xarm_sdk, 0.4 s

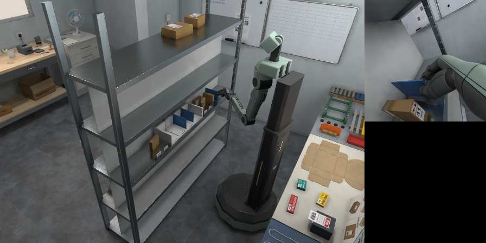R 683 -297 92, 87 17 -47, 19 -98 0, 6, tips 19 44 149, 31 69 150, 8 68 150, -13 49 80. Base. Camera -730 1636 1440, 57 -57 -58, -70 -71 1
arm.set_servo_cartesian([683.2, -296.5, 92.3, -179.8, -62.0, 10.6])
arm.set_gripper_position(41)
arm.move_thumb(19.2, 44.1, 148.7)
arm.move_index(31.2, 69.1, 149.7)
arm.move_middle(8.2, 68.4, 149.7)
arm.move_ring(-13.3, 48.5, 79.7)
base.move(0.0, 0.0, 0.0)

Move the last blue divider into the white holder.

arm.set_servo_cartesian([683.2, -296.5, 92.2, -179.7, -62.0, 10.6])
arm.set_gripper_position(0)
arm.move_thumb(19.2, 47.0, 148.1)
arm.move_index(30.3, 65.8, 149.9)
arm.move_middle(8.3, 65.8, 149.3)
arm.move_ring(-13.3, 48.5, 79.8)
